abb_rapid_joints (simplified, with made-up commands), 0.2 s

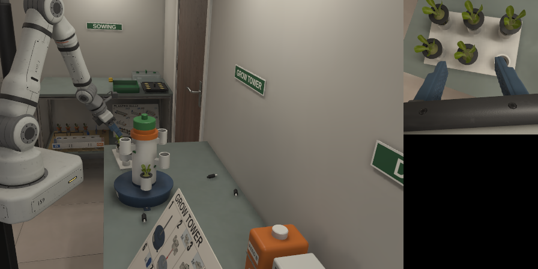R joints -88 21 135 75 -17 136, 136 468 951, 30 46 -84, 81 -58 -3, 61. Torso joints 527. Base. Camera 899 -809 1509, -26 90 -36, 95 30 6
MoveAbsJ [-88.3,20.7,134.6,75.1,-17.0,135.5], v10, fine, tool0;
g_MoveTo 61.3;
Set_torso [527.4];
Set_base [0.0,0.0,0.0];

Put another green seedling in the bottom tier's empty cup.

MoveAbsJ [-91.0,23.9,132.0,80.2,-20.9,134.5], v150, fine, tool0;
